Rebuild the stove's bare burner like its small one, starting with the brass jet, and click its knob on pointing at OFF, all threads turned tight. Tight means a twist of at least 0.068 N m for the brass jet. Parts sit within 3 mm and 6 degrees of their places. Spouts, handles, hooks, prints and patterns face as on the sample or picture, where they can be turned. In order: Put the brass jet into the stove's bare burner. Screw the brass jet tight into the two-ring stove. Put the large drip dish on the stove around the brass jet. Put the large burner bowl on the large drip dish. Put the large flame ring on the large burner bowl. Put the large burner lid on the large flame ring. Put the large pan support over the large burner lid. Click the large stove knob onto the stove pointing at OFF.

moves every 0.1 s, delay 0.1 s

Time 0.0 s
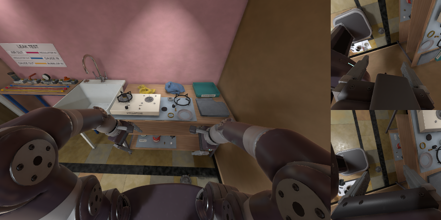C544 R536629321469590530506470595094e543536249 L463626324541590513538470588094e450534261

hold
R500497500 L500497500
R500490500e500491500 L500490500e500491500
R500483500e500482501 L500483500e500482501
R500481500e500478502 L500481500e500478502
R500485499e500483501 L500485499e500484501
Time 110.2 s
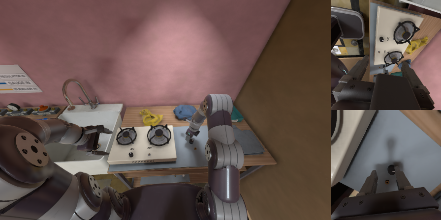C544 R549687364495600503568501573049e550571326 L430626321530590531492470595094e449534259

R508509500
R503503499
R501500499500500499500
R500499499
hold
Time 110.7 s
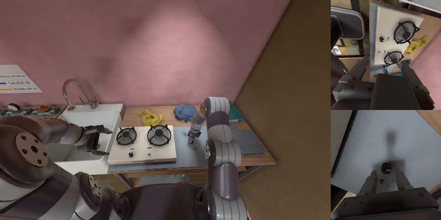C544 R553693364500600500568500573049e551575329 L430626321530590531492470595094e449534259

hold
hold
R501509499500501500500
R502518499500502500500
R502520499500502500500
R501516500
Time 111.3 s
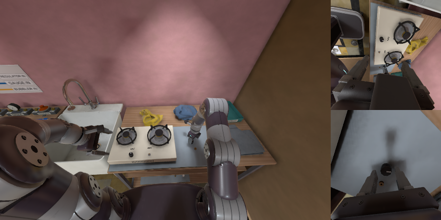C544 R553697364500600499569500572049e551578331 L430626321530590531492470595094e449534259

R500509499
hold
hold
hold
hold
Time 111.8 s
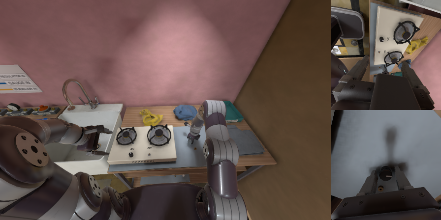C544 R553701364500600500570500572049e551582332 L430626321530590531492470595094e449534259

R500499499501500500475
hold
R500499499500500500500
hold
hold
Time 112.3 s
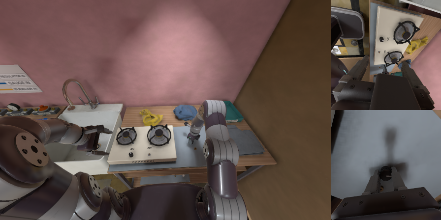C544 R553701364500600500570500572033e551582332 L430626321530590531492470595094e449534259

hold
R500486499
R499472499
R496457497500498500500
R492448495500496500500
R483444492499493500500
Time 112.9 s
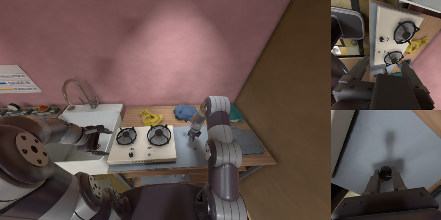C544 R552688364500600501568499573033e550573328 L430626321530590531492470595094e449534259

R474446488499490500500
R463453484499485500500
R453462480499481500500
R445473476499478500500
R440481473499476501500
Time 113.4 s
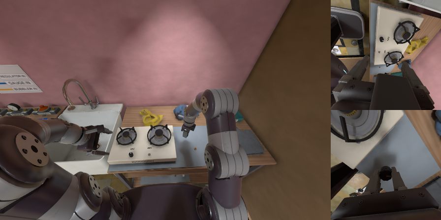C544 R534664356501600501547499588033e541554312 L430626321530590531492470595094e449534259

R438489472499474501500
R437495472499474501500
R438500472499475501500
R440504473499475501500
R443509475499476501500
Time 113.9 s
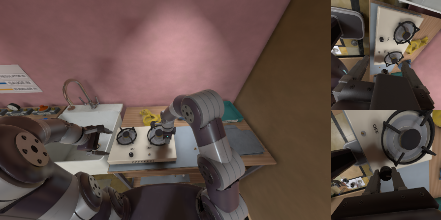C544 R502660343501600500503499600033e525550303 L430626321530590531492470595094e449534259

R448515476500478502500
R457524480500483502500
R468531485500487501500
R482529491500492501500
R493522496
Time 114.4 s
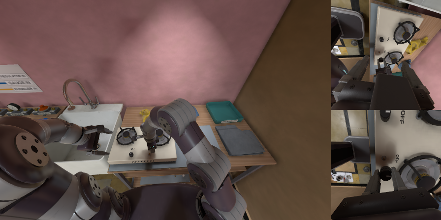C544 R479672333501600500471500596033e509558302 L430626321530590531492470595094e449534259

R500513498
hold
R501500499
hold
hold
R499500499
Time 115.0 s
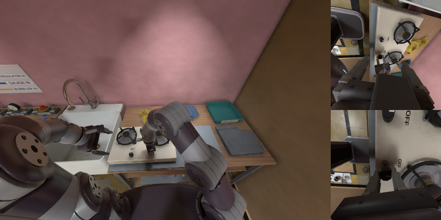C544 R478676333500600500470500596033e506562304 L430626321530590531492470595094e449534259

R497501498
R496502498
R496502498500500500500
R496502497
R496502497
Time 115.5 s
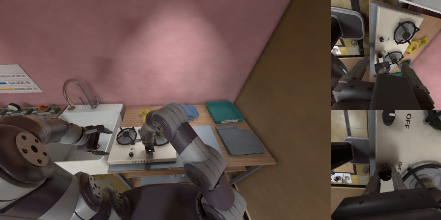C544 R476677332500600500470500596033e504563304 L430626321530590531492470595094e449534259

R496502497
R497502498
R499502499
R500503499
R501503499
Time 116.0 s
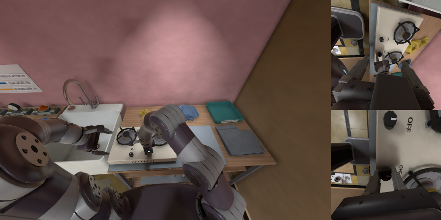C544 R474679332500600500470500596033e503564304 L430626321530590531492470595094e449534259

R501504499
R501504499
R501504499500500500500
R501504499
R501504499
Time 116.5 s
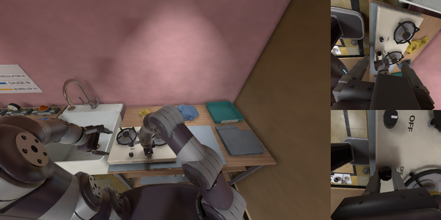C544 R474682331500600500470500596033e502566304 L430626321530590531492470595094e449534259

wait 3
R501501499
R501503499
R501506499
R501508499
R501510499
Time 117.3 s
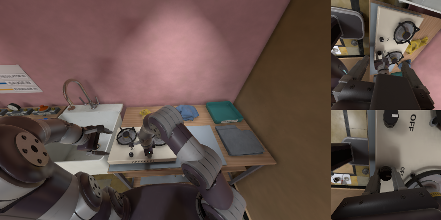C544 R474683332500600500470500596033e501567305 L430626322530590531492470595094e449534260

R501512499
R501514499
R500515499
R500515499
hold
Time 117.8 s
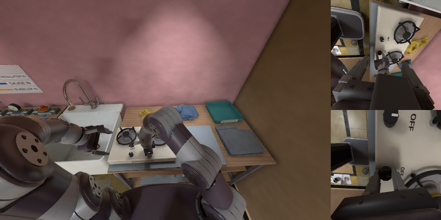C544 R474683332500600500471500596033e500568306 L429626322530590531492469595094e448534260

hold
R500511499
R500507499
R500503499
R500499499
hold
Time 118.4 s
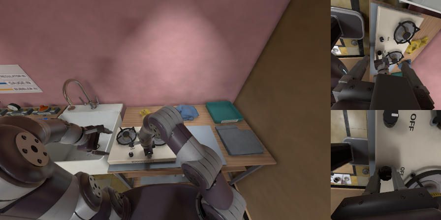C544 R474683332500600500471500596033e501567305 L430626321530590531492470595094e449534259

R500498499
hold
hold
R501499499500500500500
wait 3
R501499499500500500515
hold
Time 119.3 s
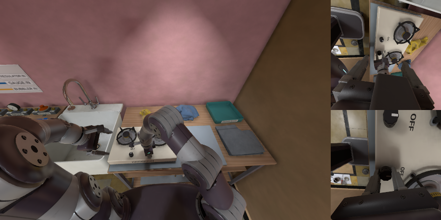C544 R474683331500600501471500596033e501567305 L430626321530590531492470595094e449534259

hold
hold
R501496499
R501486499
R501475499
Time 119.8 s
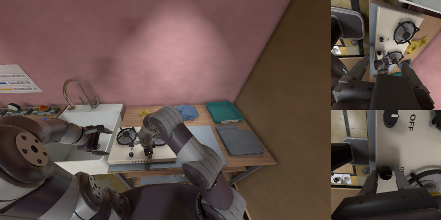C544 R474682331500600500471500596048e502567304 L430626321530590531492470595094e449534259

R502464498
R505457496499500500507
R511454489
R517457483500500499508
R521464480500500499500
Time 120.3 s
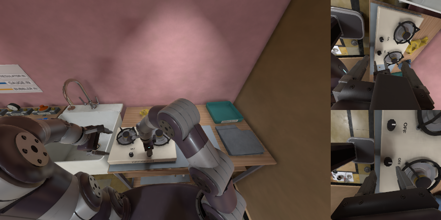C544 R477661329500600500471500596062e510554297 L430626321530590531492470595094e449534259

R521473480499500499503
R516481484
R510489490
R505495496
R502499499500500500500
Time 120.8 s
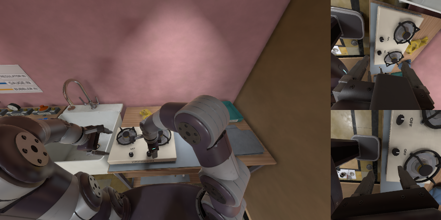C544 R484650321501600500470500596066e519544287 L430626322530590531492470595094e449534259

hold
hold
R501499499
hold
hold
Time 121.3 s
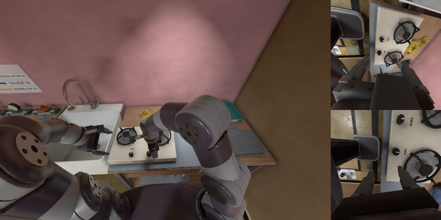C544 R485650321501600500470500596066e520544286 L430626321530590531492470595094e449534259

hold
hold
hold
hold
hold
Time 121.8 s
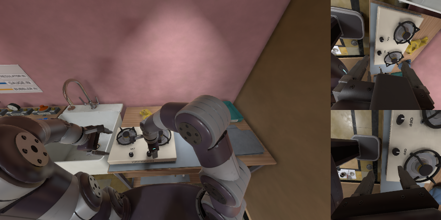C544 R485650321501600500470500596066e520544286 L430626321530590531492470595094e449534259

done
